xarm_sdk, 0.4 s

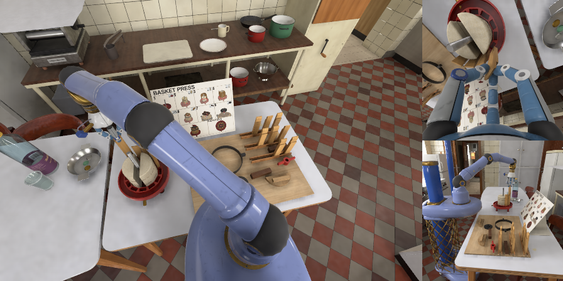R 503 402 272, -6 -3 -100, 89 46 -7, 5, tips 0 -14 147, 8 5 144, -6 5 145. Base. Head -13 54. Camera 11 135 832, 57 -13 -81, -22 -97 0
arm.set_servo_cartesian([502.7, 401.7, 272.4, -176.1, -0.1, 117.3])
arm.set_gripper_position(29)
arm.move_thumb(0.0, -14.4, 147.1)
arm.move_index(7.6, 4.8, 144.3)
arm.move_middle(-6.2, 5.1, 144.7)
base.move(0.0, 0.0, 0.0)
head.move(-12.9, 54.3)

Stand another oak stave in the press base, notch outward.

arm.set_servo_cartesian([497.9, 398.3, 227.9, -176.6, -0.2, 117.3])
arm.set_gripper_position(0)
arm.move_thumb(-1.0, 4.6, 137.1)
arm.move_index(5.3, -7.1, 139.5)
arm.move_middle(-2.0, -8.6, 138.8)
base.move(0.1, -0.1, 0.0)
